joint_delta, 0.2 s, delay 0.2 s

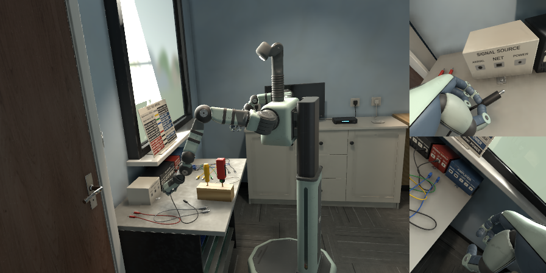R joints 138 81 40 105 47 -5 -72, 480 -381 193, -3 16 -99, 98 17 0, 9, tips 15 24 90, 14 55 92, 5 37 62, -8 34 56. L joints 110 23 -26 92 -30 22 30, 534 419 57, 28 -42 -86, -71 -69 11, 0, tips 15 -30 91, 16 -45 92, 6 -37 55, -9 -36 49. Torso joints 736. Base. Camera -387 1612 739, 48 -84 -25, -88 -47 -8

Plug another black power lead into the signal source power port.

R500502500500500500499500t500500500i500500500m500500500r500500500 L527418564460634443641501t501495498i500504498m500500500r500500500 B500500500
